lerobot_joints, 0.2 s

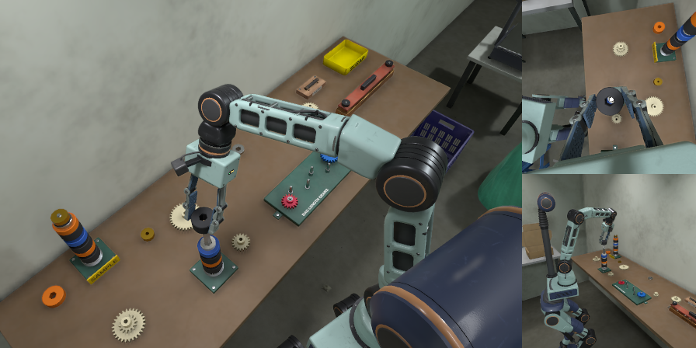R joints 12 13 40 89 14 80 -90, 406 259 304, -15 35 -93, 91 42 1, 55. Torso joints 262. Base. Camera -35 397 1071, 49 -33 -80, -55 -84 1
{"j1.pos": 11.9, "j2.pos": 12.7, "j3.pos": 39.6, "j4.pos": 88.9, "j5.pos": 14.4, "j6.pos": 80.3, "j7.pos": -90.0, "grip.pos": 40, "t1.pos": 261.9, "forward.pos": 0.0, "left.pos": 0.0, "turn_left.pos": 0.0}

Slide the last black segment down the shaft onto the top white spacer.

{"j1.pos": 11.7, "j2.pos": 13.1, "j3.pos": 39.6, "j4.pos": 89.4, "j5.pos": 14.2, "j6.pos": 79.5, "j7.pos": -90.0, "grip.pos": 32, "t1.pos": 261.9, "forward.pos": 0.0, "left.pos": 0.1, "turn_left.pos": 0.0}
